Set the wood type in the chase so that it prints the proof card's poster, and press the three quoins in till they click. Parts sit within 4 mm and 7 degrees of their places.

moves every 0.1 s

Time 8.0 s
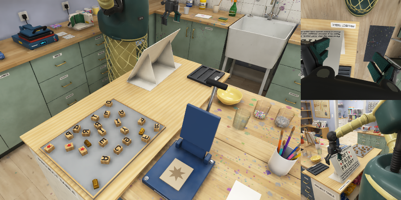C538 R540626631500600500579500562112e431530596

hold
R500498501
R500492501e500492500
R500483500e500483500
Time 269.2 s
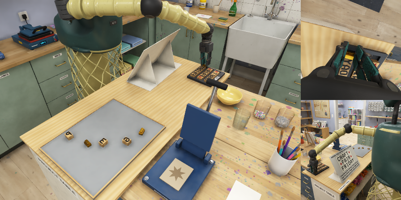C538 R602682586511599491575486436025e503573534

R500502500504500505500
R502503499506500508500
R503505499505500507500
R502506499504500505500
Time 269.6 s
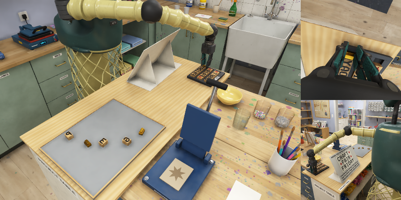C538 R603684585501600499576499435025e503580534

R501506500
R500505499
R500505499
hold
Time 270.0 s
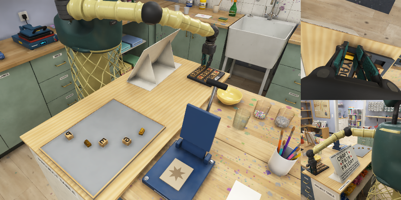C538 R603684586500600500576500435025e503582534

R499503499
R499501499
hold
hold
R499500498500500500515
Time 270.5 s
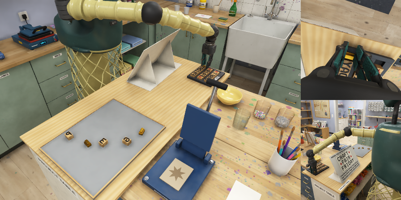C538 R603684586500600500576500435025e503582534

R499500498500500500506
R499499499
R500496501
R500489501
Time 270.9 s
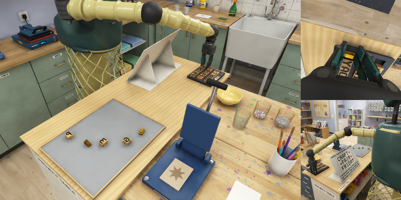C538 R603684585500600500576501435031e503582534

R500482500
R499477498
R497476497500500500504
R491483492
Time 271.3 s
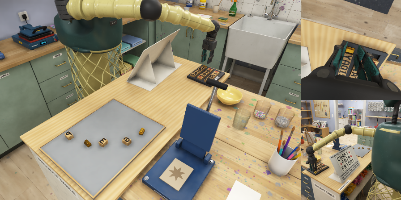C538 R602675584500600500576500435032e502576532

R485490484500501500500
R474496472
R464498462
R456499454
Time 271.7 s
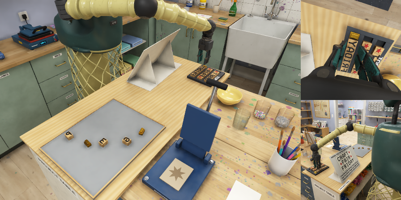C538 R591672573501600500575499434035e494569517

R452500450500501501500e465479449
R451500448
R451500448500501501500
R450500448
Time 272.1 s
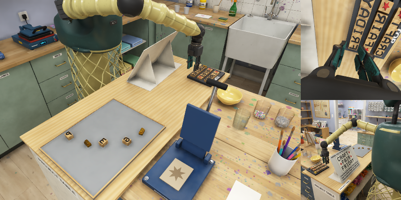C538 R570672551501600500575499433035e477560495

R450500448500501501500
R451500448500501501500
R451500448500501501500
R451500448500501501500
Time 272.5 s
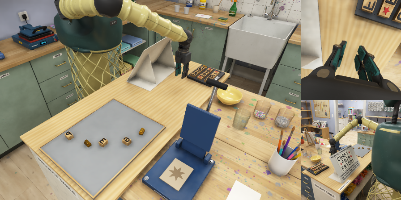C538 R548672529501600500574499432035e456555477

R450500448
R450500448500501501500
R451500449
R451500449500501501500
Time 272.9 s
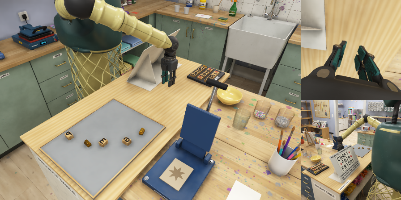C538 R526672506501600500573499431035e431553463

R451500448500501501500
R451500448500501501500
R451500448500501501500
R452500449
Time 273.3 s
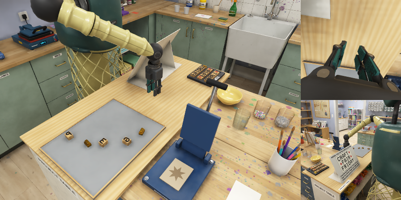C538 R504671484501600500572500430035e404553455

R451500449499501501500
R451499448499502501500
R451500449
R451500449e442512499
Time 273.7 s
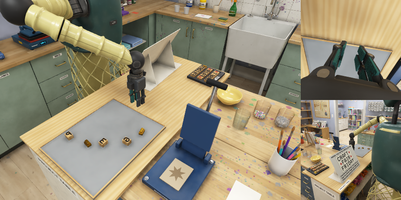C538 R485671464501600500570500429035e377555452

R452500448500501501500
R453500449
R454500451
R456500455499501501500
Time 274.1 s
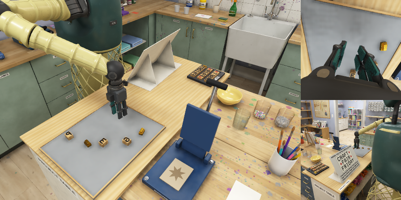C538 R461672439501600501570500428035e354561454

R460499458
R464500462
R468502465
R472506470
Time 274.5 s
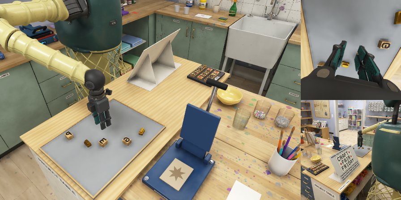C538 R444672422500600500569500428035e340565457

R476509474
R479509479499501500500
R483507483
R488504488
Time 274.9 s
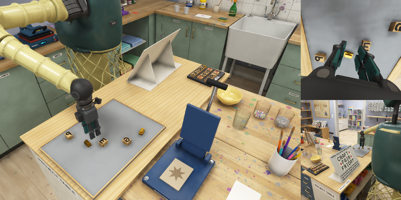C538 R434676413500600500569500427035e334569458

R493503493
R497502497
R499501499
hold
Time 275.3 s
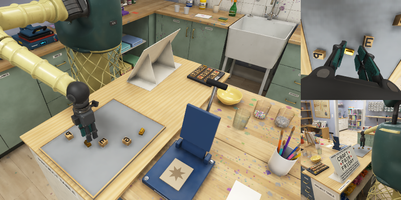C538 R432677410500600500569500427035e333570459

R500500501
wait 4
R501499501
hold
R501499502
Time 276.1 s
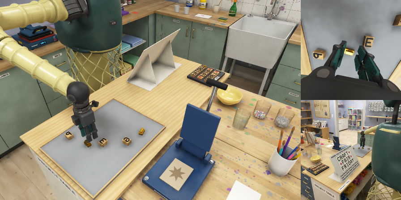C538 R432677410500600500569500427035e334569459

hold
hold
hold
R499504500500499500500
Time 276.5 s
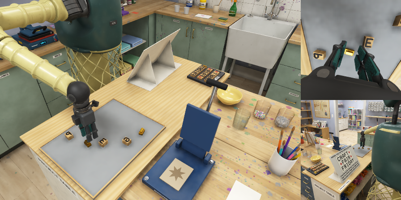C538 R432677411500600500569500427035e334569459

R499510500500498500500
R499513500
R500512500
R500509501
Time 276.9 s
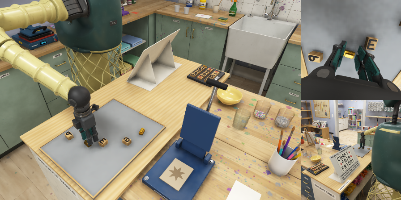C538 R432682410500600500570500429035e335570458

R500506501
R500502501500500500500
hold
hold
R501499500500500500481
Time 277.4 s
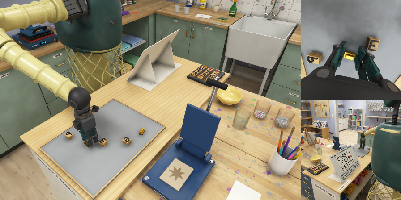C538 R432684411500600500570500429035e336571458

hold
hold
R500500501
hold
hold
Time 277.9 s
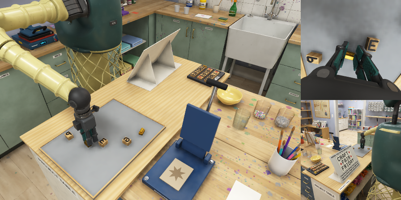C538 R432684410500600500570500429025e336571457

R500489501
R500478501
R501473502e489500504
R503474504e492500503
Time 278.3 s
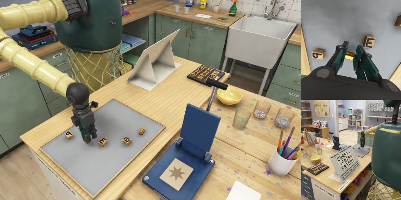C538 R432677411500600500570500428025e333570459

R507479507e499495501
R512484510
R517491515
R521496520
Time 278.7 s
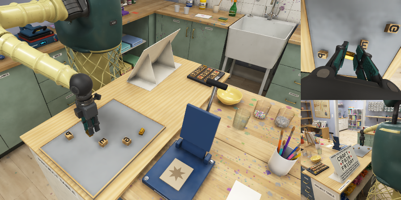C538 R437670415500600500570500428025e334568459

R525498524500499500500
R529499527
R535499532500499500500
R539499536
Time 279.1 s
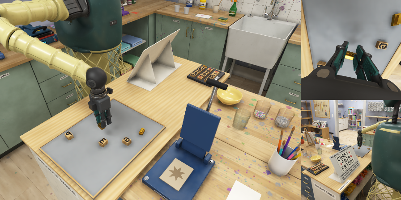C538 R450670426500600500571500429025e344563456

R543499541
R547499545
R551499548500499500500e550489494
R554499550
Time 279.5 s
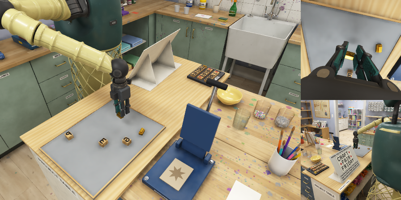C538 R470670445499600500571500430025e364558453

R555499551
R555499552500499499500
R555499552
R555499551
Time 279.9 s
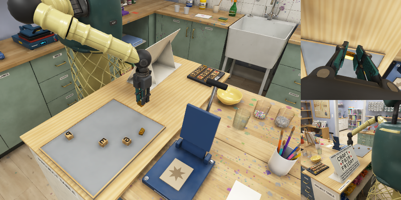C538 R495670468499600499572500431025e392553453

R555499551501499500500
R555499552
R556499551500499499500e562503517
R555499551
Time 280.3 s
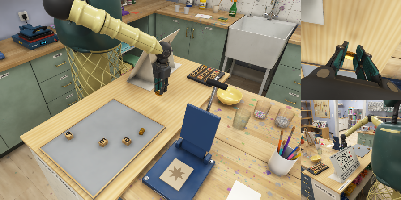C538 R516670487499600500573501432025e420552460

R555499550500499499500
R556499550
R556500551500499499500
R556500551
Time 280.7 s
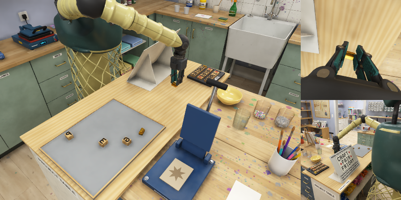C538 R544670512499600500574501433025e447554471

R555499551
R555499550500499499500
R556499550
R556499550499499499500
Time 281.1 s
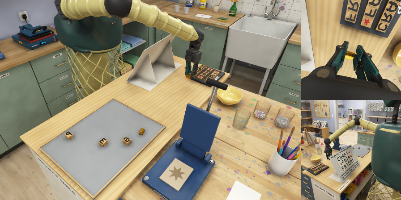C538 R568670535499600500575501434025e471560488

R556499551
R556499551
R555500551500499499500
R553503550
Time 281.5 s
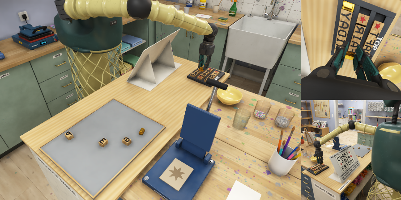C538 R593670557498600500576502434025e491569511

R547507545
R539510538
R529510529
R520508520
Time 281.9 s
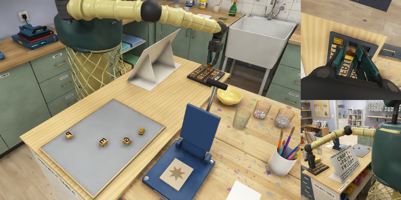C538 R610675575498600500576501435025e503581534

R513507512
R508507507
R505509503500499499500
R502509501
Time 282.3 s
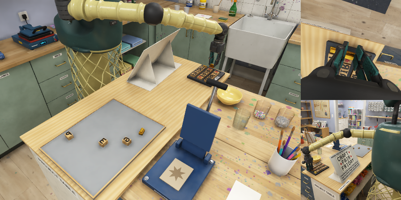C538 R614678579499600500576501435025e506586541

R500506499
R500503499
R500501499
hold
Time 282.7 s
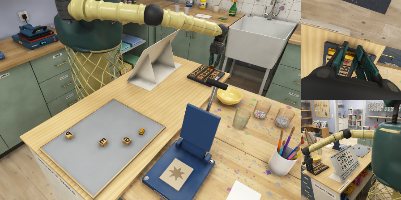C538 R614680579500600500576500435025e506587541

hold
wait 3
R499500499
hold
hold
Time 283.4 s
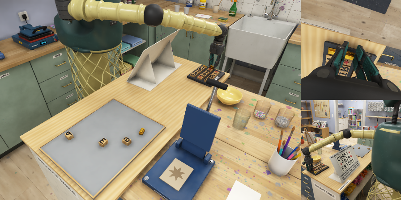C538 R614681579500600500576500435025e506587541

hold
R498499499
R496499497
R496499495
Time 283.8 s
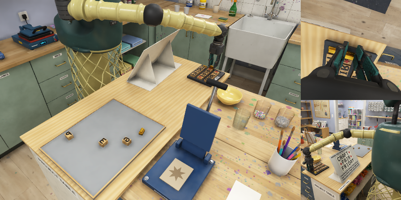C538 R613680578500600500576500435025e505586540

R496500496499501499500
R497500499496501496500e498485496
R498500500494500492500
R499501501494499493500
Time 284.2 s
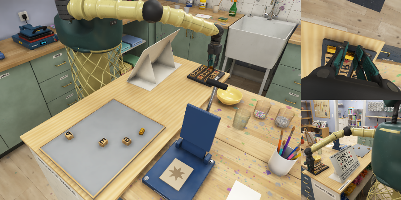C538 R612681577508599494576490435025e504581537

R498503500496500496500
R498502501
R498501502500500500500
R499502502503500504500
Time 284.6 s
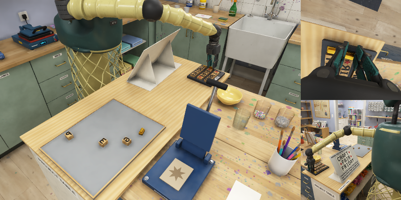C538 R612682577509599492575488436025e504579537

R502503500506500507500
R503505500506500507500
R502506500504500505500
R501505500502500503500
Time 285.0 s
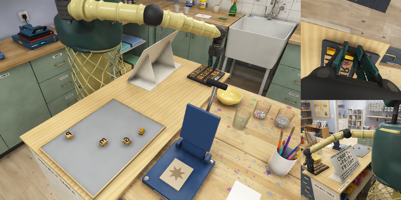C538 R613684577500600499576499435025e505587539

R500505500
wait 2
R500502500
R500501500
R500500500
hold
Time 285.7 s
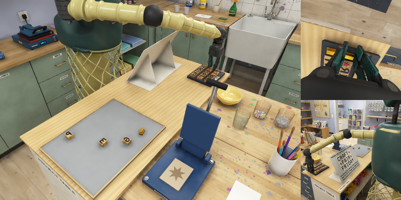C538 R613684577500600500576500435025e505588540

hold
R500500500500500500515
R500499500500500500506
hold
R499497500
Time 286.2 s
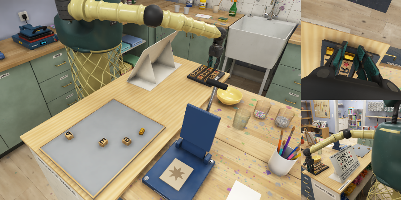C538 R613684577500600500576500435031e505588540

R499489500
R500481500
R499477500
R498476497500501500507
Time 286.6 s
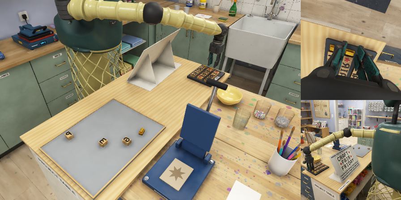C538 R613679577500600500576500435031e505583538

R493482489500502500500
R486490480500504500500
R477496467500507500500
R469499457501510500500e479480454
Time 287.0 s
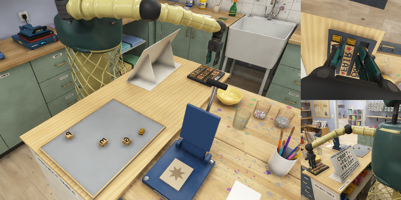C538 R607672569500600499572499430038e500576527

R464499449501511500500
R460499445500512501500
R459500443500513501500
R459500443501513501500
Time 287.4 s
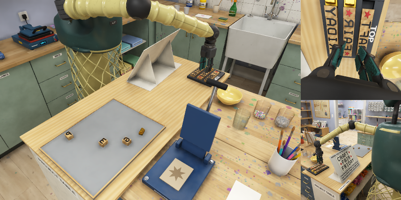C538 R592672549501600499560499420038e486566505

R459500443501513501500
R458500443500512501500e462484460
R459499444500512501500
R459500444500513501500
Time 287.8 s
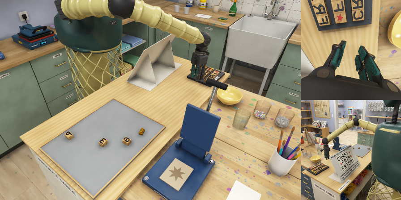C538 R571672521500600500541500409038e469560487

R460500443500513501500
R459500443500512501500
R459499444500512500500
R459499444500513500500
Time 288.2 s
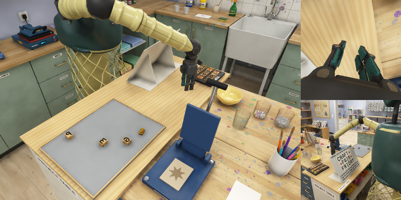C538 R553672496501600500523500403038e449556472

R460500445500513501500
R460501445500512501500
R460500444500512501500
R459499444500512501500
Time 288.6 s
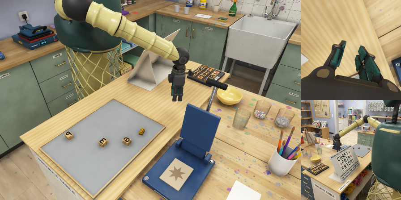C538 R535672471500600500504500400038e430555462

R459499445499512500500
R460500445499513500500
R461499445500513501500
R460500445500512501500
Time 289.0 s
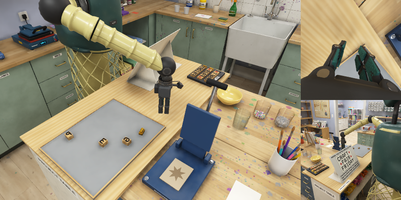C538 R516672446500600500484500401038e411556456

R462501451499511500500
R465502459499510500500
R471505469500507500500
R478509478500505501500
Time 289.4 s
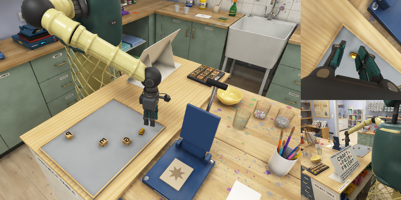C538 R501673428501600500470501405038e397558453

R484509487499504501500
R490507493
R493505497500501500500
R496504499
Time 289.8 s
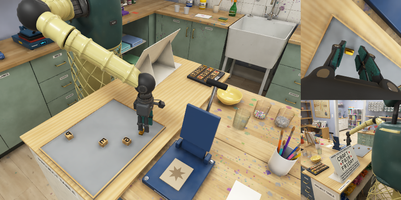C538 R495676424500600500466500406038e394560452

R499502500
R500501501
hold
R500500501
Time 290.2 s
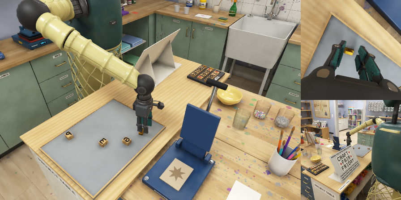C538 R495677423500600500466500406038e394560452

hold
hold
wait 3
R501499502
hold
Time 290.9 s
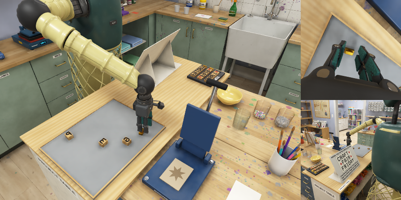C538 R495677424500600500466500406038e394560452

hold
hold
R498499500 B500500501
R496499499 B500500504
R494500498500501500500 B500500508
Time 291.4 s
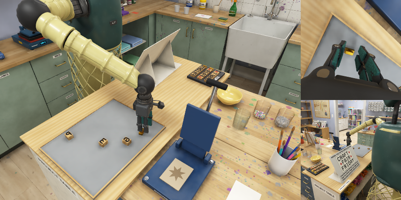C538 R495677424500600500467500406038e394560452

R492500497 B500500512
R489499496500502500500 B500500516
R485499494500503500500 B500500518
R482500492500503500500 B500500520
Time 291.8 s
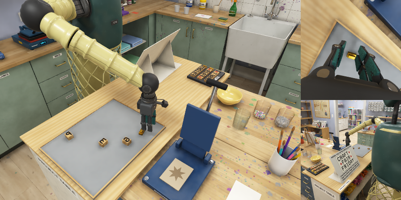C538 R500677426500600500468500405038e398560451

R479500490500503500500 B500500521
R476499489499503500500 B500500520
R475499489500503500500 B500500518
R475499490500503500500 B500500516
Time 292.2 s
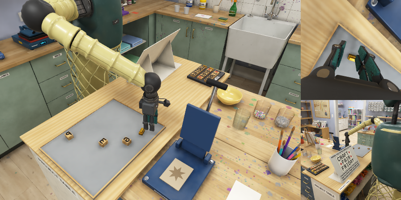C538 R502677427500600500470500405038e399560450

R477500490500503501500 B500500513
R480500491500503501500 B500500509
R483500493500503500500
R486499494500502500500
